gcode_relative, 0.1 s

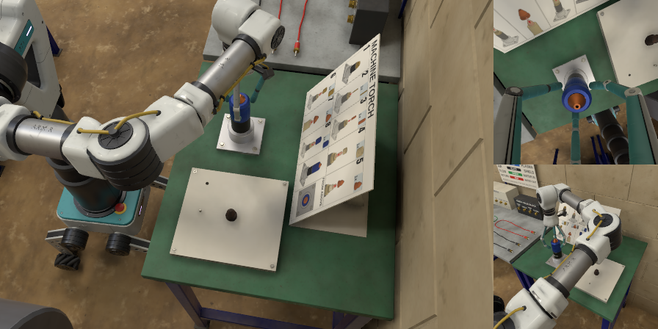R 543 38 981, -1 -1 -100, -83 -56 1, 60, tips 0 -37 199, 32 18 199, -32 18 199. Camera 670 -634 1912, -8 47 -88, 99 13 -2

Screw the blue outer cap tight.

G91 G1 X0.0 Y0.0 Z0.0 A0.1 B0.0 C11.4 S61.0
M100 (middle) 0.3 1.2 0.0
